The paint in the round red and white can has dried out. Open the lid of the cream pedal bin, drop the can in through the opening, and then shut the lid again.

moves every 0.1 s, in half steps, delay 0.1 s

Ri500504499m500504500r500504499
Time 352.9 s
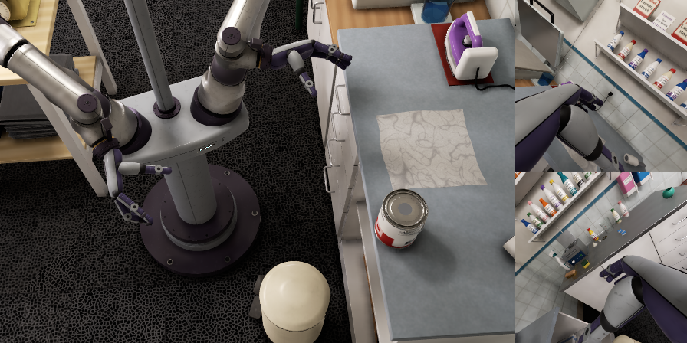C560 R432781392591535478470521407106t516488636i528615637m506616638r482616634 L535758460573521435433507426106t517512636i528385637m505384638r482384634

Ri501507497m500514496r499514495
Ri501506498m500514496
Ri501505498m500514496r499513494
Ri501505497m500514494r499513493
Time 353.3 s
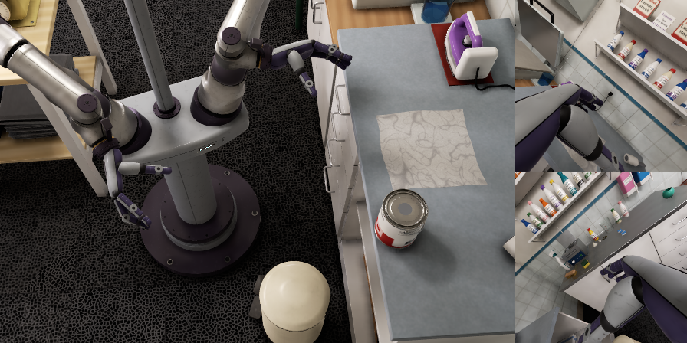C560 R432781392591535478470521407106t516488636i529621635m505631634r481630629 L535758460573521435433507426106t517512636i528385637m505384638r482384634

Ri501505497m500514494r499513493
Ri501505497m500513493r499512492
Ri501505497m500511494r499512491
Ri501505497m500509495r499511491
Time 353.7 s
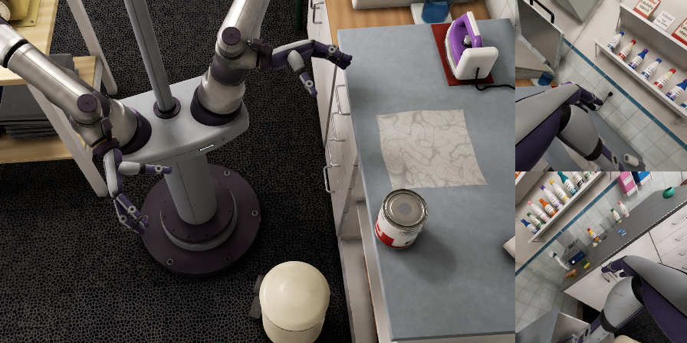C560 R432781392591535478470521407106t517487636i530628631m505648626r479646619 L535758460573521435433507426106t517512636i528385637m505384638r482384634

Ri501509495m500506497r499509492
Ri501509494m500505497r499507494
Ri501508495m500505498r499505496
Ri501505496m500504498r500504496
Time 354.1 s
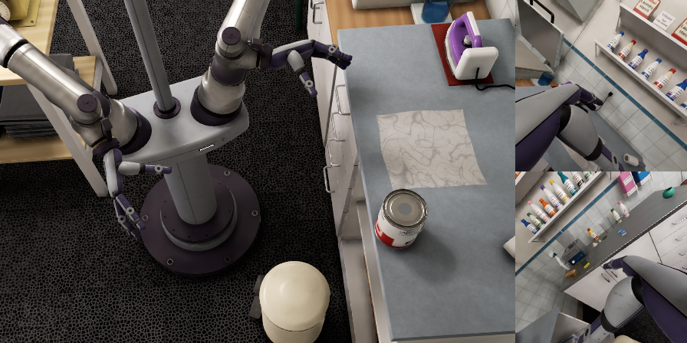C560 R432781392591535478470521407106t517487636i531638625m505655622r478657610 L535758460573521435433507426106t517512636i528385637m505384638r482384634

Ri501505496m500504498r500503496
Ri501505496m500505497 Lt500502500i500497499m500499500
Ri501505496m500505497 Lt500509497i501489495m500493497r500497499
Ri501504496m500505496 Lt499518491i502479487m500488492r499492495
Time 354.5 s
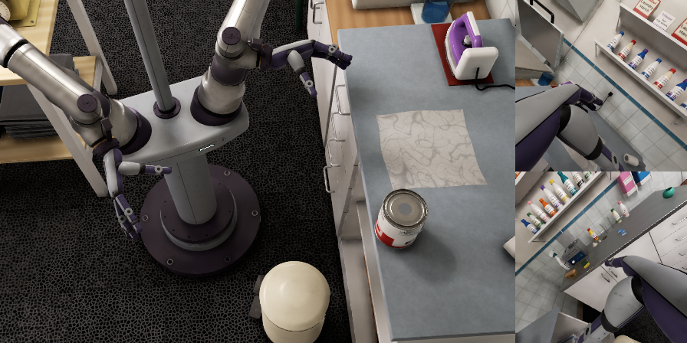C560 R432781392591535478470521407106t517488636i532645620m505662619r478660606 L535758460573521435433507426106t517515635i529381636m505382637r482383634

Ri501504496m500505496 Lt501523484i503476481m500479485r498482488
Ri501504496m500505496 Lt501520484i502482482m500480484r497476482
Ri501506494m500504496 Lm500488489r498483486
Ri501507493m500503496 Lt498505494m500492492r499492492
